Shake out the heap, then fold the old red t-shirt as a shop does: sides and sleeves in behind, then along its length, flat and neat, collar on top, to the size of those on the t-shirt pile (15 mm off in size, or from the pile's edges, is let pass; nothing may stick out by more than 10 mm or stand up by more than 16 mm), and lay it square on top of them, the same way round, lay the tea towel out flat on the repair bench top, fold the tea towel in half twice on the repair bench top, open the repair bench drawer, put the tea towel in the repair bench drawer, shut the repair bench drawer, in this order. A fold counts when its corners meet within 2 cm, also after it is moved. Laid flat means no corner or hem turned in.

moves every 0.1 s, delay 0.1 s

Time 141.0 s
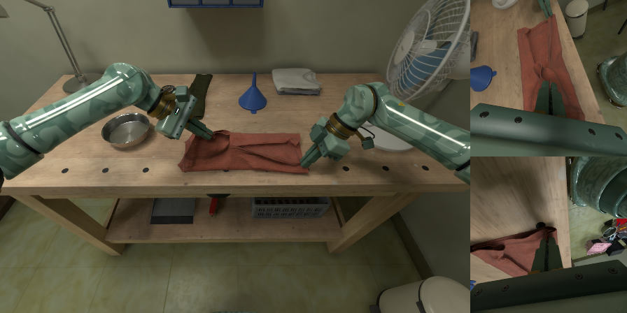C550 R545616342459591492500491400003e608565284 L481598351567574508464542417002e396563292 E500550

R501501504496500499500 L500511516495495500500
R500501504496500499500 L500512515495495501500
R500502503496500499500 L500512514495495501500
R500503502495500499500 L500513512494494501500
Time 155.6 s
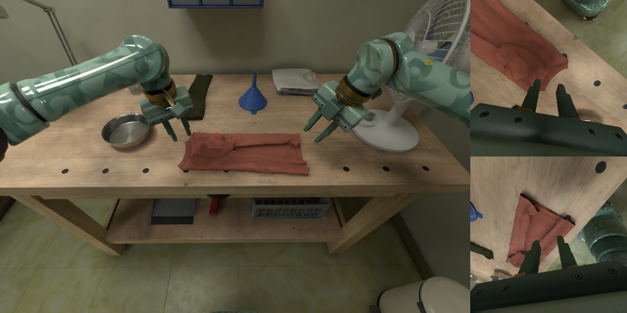C550 R547595350470595510558527423031e610551288 L462601353512599505409513461029e403551300 E500550

L503500492 B507503500
L502500491 B508503500
L502500490 B509503500
L504499489 B510503500
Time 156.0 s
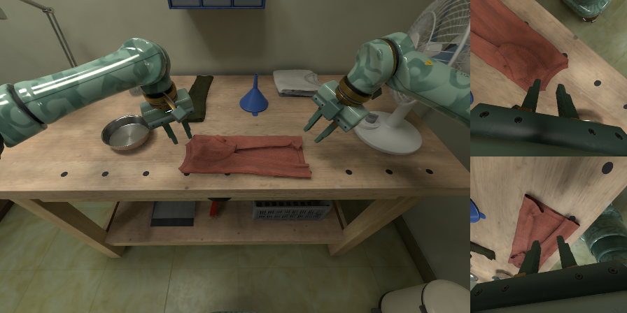C550 R547595350470595510558527423031e610551288 L463601350512599506409513461029e402551299 E500550

L505499488 B512504500
L504500487 B513504500
L503500487 B513504500
L504500486 B513505500
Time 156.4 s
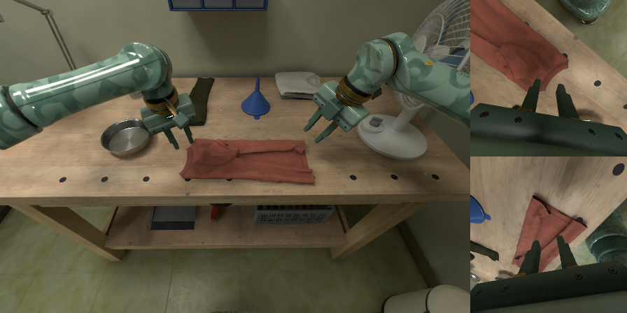C550 R547595350470595510558527423031e610551288 L464601345512599506409513461029e400550298 E500550

L506499484 B514505500
L505499484 B515505500
L505500485 B516505500
L505500484 B516505500
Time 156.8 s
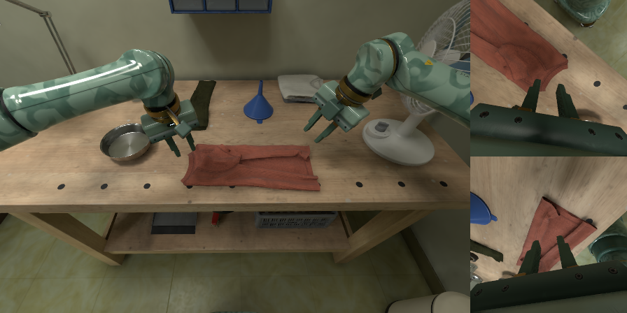C550 R547595350470595510558527423031e610551288 L466601338512599506409513461029e398550297 E500550

L506499483 B516505500
L506499483 B516505500
L505500484 B516505500
L505500484 B515505500
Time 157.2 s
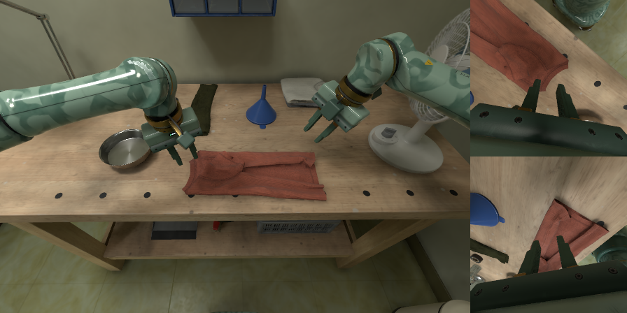C550 R547595350470595510558527423031e610551288 L469601331512599506409513461029e397550296 E500550

L505499484 B515506500
L505499484 B515505500
L505499485 B515505500
L505500486 B514505500
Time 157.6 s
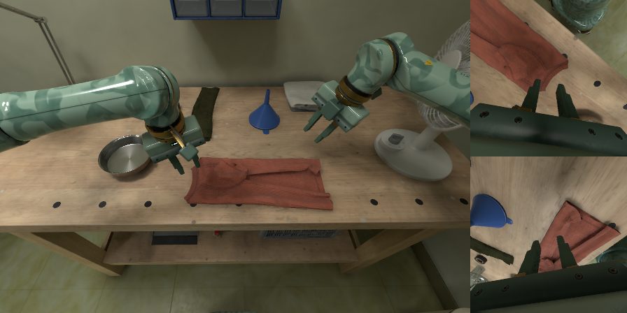C550 R547595350470595510558527423031e610551288 L471601324512599506409513461029e396549296 E500550

L504500487 B513504500
L503500487 B512504500
L504499488e501503500 B511504500
L504499489 B510504500
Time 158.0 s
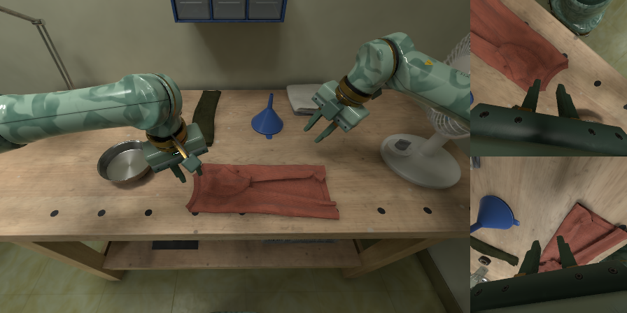C550 R547595350470595510558526423031e610551288 L473601319512599505409513461029e396549296 E500550

L503500490 B509503500
L503500491 B509502500
L503499492 B507502500
L503499494 B506502500
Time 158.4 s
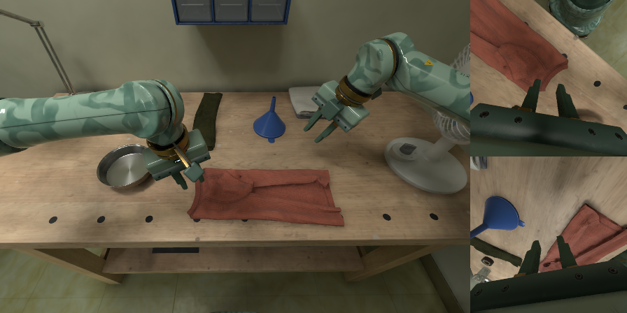C550 R547595350470595510558526423031e610551288 L474601315512599505409513461029e397549296 E500550

L501499495 B505502500
L501500496
B502501500
L501499498
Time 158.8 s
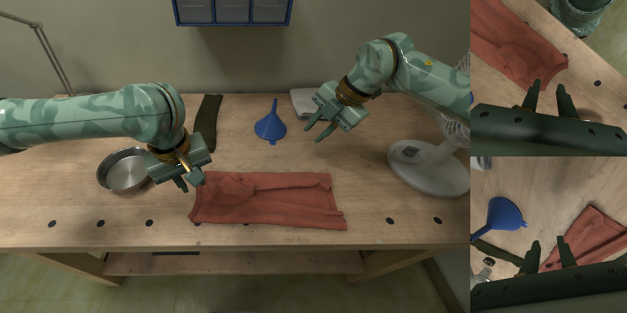C550 R547595349470595510558526423031e610551288 L475601312512599505409513461029e397549296 E500550

hold
hold
hold
R493500498500498499500 L500500497501502500500
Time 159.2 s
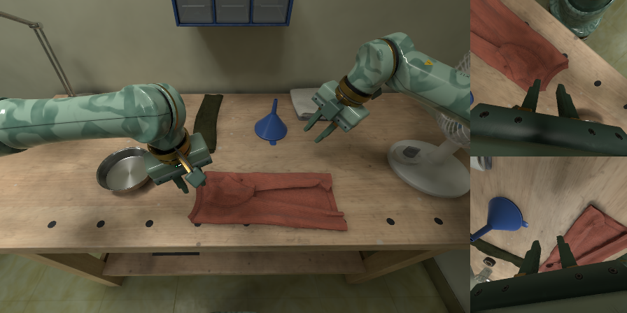C550 R547595350470595510558527423031e610551288 L475601312512599505409513461029e397549297 E500550

R484500496500495497500 L499501495502504499503
R474500494500493496500 L498502493502506499500
R467501493500491495500 L497502492503508499500
R465503492500490494500 L498503491503508499500
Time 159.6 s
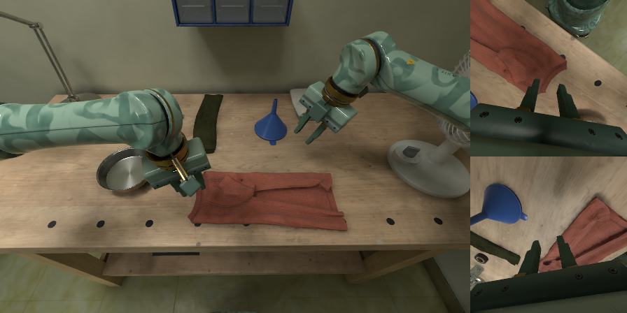C550 R539595348474596508565524428031e606551291 L475602310513599507406515468032e396550296 E500550

R466503492500490494500 L498504491503508498500
R466503493500490494500 L498505492504509498500
R466504493500490494500 L498505493504509499504
R467505493500490494500 L499505494503508499500
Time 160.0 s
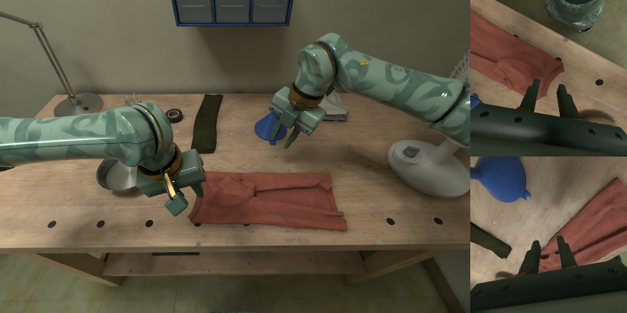C550 R524597345482598504577517439031e595549299 L474604307517598511404519481032e393553293 E500550

R468506493499490495500 L499505494503508499505
R468505493500490495500 L499505495503508498500
R468506492500490494500 L500506495503508498500
R468507493500489493500 L500506496503507499500
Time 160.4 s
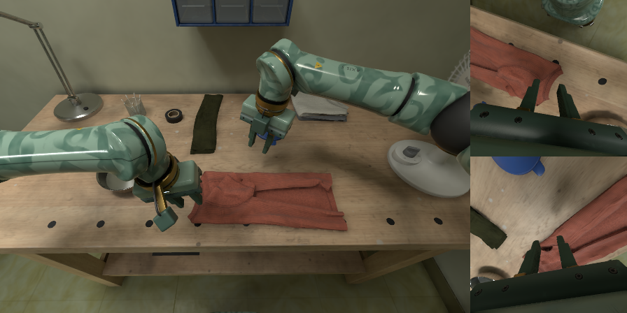C550 R510600341490600501587509451031e581547305 L473606305520597513402521494034e390556290 E500550

R469507494500488493500 L500506497502504500500
R469509494500487493500 L500507498501502500500
R470511494500486492500 L500508498
R471513494500486492500 L499509497
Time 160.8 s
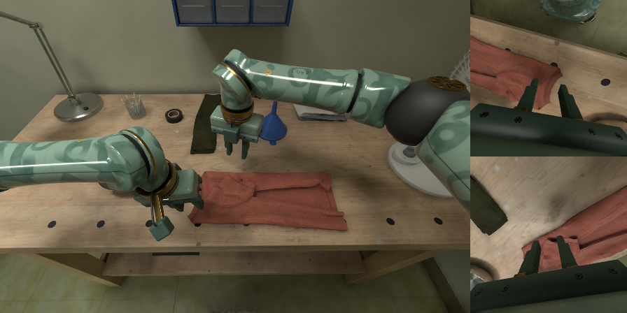C550 R496604339502600500595498469031e564546308 L473609304522597514402522501037e389559288 E500550

R471515494500486492500 L499510498
R471517494500486492500 L500510498
R472516495500486492500 L500510498
R477513496500488494500 L500508499
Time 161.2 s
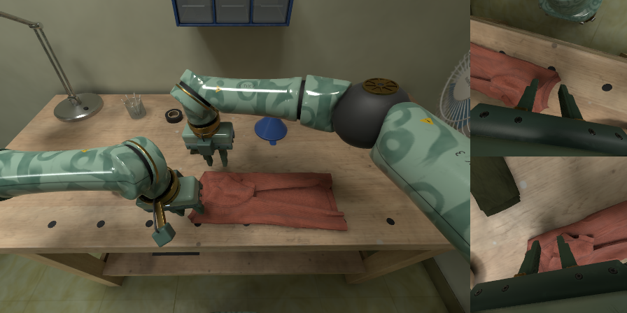C550 R483611336514599501598486490031e544546307 L473614303522597514402522500037e389562287 E500550

R484510496501492496500 L500506499
R492505498501496498500
hold
R500499500500500500500
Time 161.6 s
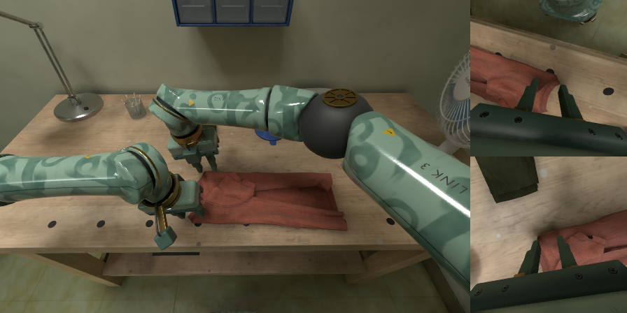C550 R478615335520598503598480500031e532547304 L473616303522597514402522500037e389564286 E500550

hold
L500500500
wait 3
R499503499500500501503 L500502500499500501500
R497507498500500502500 L500504500499500502500
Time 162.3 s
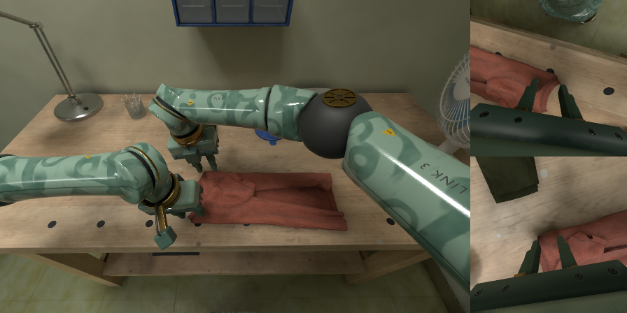C550 R478614335520598503598480500031e532547303 L473616303522597514402522500037e389564286 E500550

R497508498500500503500 L500506500499500503500
R497508498500500503500 L499506499499500503500
R497508498499500503500 L500506499498500503500
R497508498499500503500 L500505499498500503500
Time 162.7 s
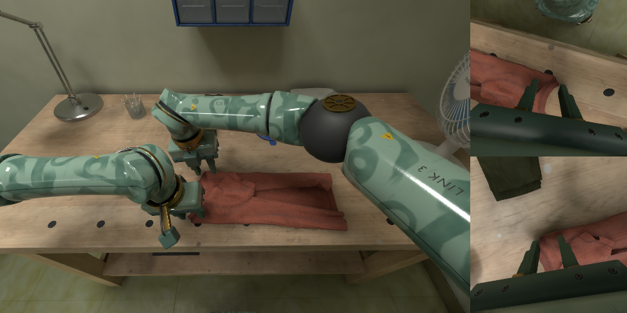C550 R476618334516599503599484500034e532550303 L473619303518598512402518500037e391564287 E500550

R497507498500500502503 L499505500499500503500
R498506499500500502500 L499505500499501503500
R498504499 L500503499
hold
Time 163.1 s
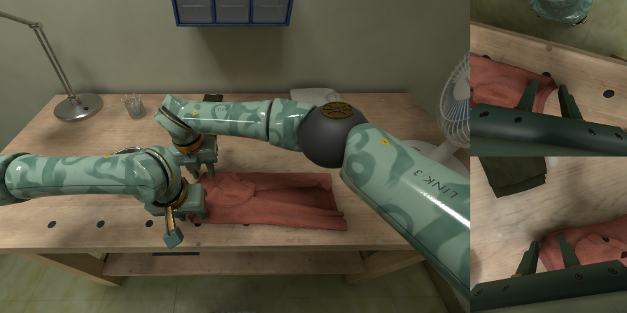C550 R475621334513599502599487500037e533552303 L473621303514599510401514500037e393565289 E500550

hold
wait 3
R501500499 L500500500
R501501499 L500501500
R500502500 L500502500
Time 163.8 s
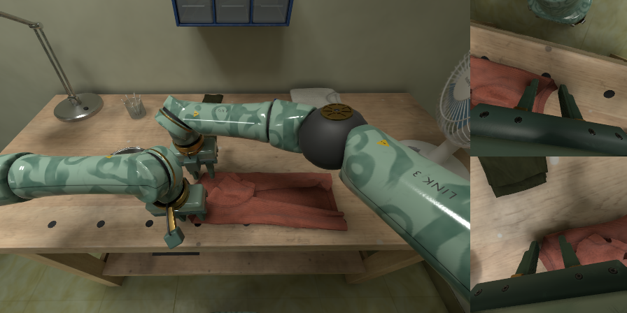C550 R475622334512599502599488500037e533553303 L473621303513599510401513501037e393565289 E500550

R500502500 L500502499
R500502499500500500497 L501502499
R501502499500500500509
R501502500 L501501500
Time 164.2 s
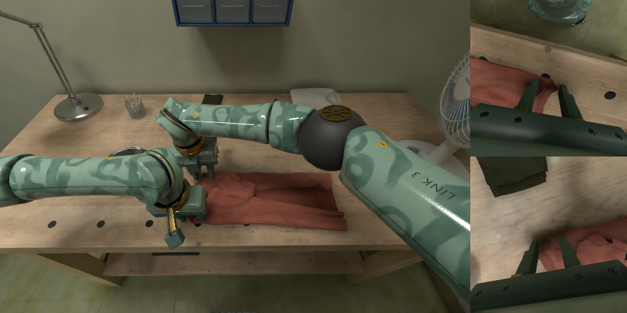C550 R475623334512599502599488500034e533553303 L473622303513599510401513501037e394566289 E500550

L500502500
L500502500
L500502500
R500502500501500500495 L500502500500500500494
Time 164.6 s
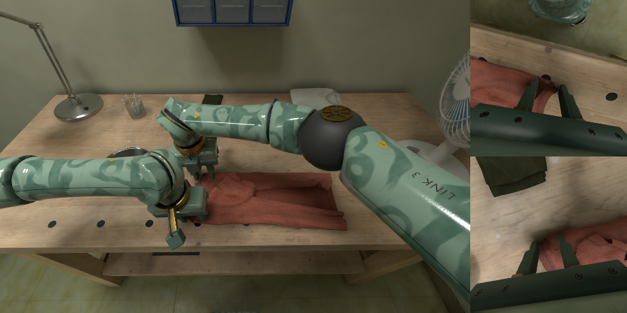C550 R475623334512599501599488500035e533553303 L473623303513599510401513501037e394566289 E500550

hold
R500502500500500500500 L500502500
hold
R500502500500500500497 L500502500500500500497
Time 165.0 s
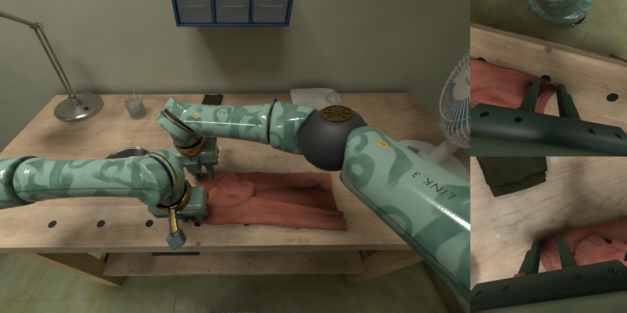C550 R475623334512599502599488500030e533553303 L473624303513599510401513501031e394566289 E500550

hold
L501501500
hold
R501502500500500500495 L501501500500500499494
hold
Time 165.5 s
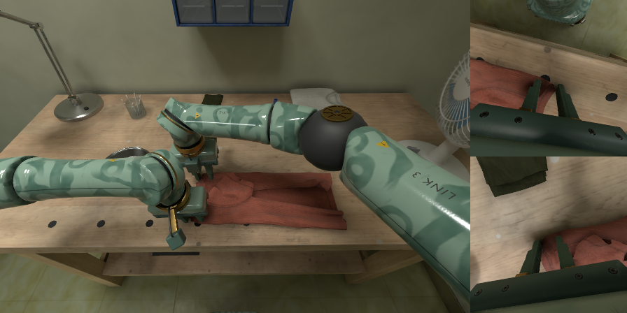C550 R475623334512599502599488500023e533553303 L473624303513599510401513501023e394566289 E500550

hold
L501501501
R500501500500500500496 L501502501500500500497
R500502500
R500502500 L500501500
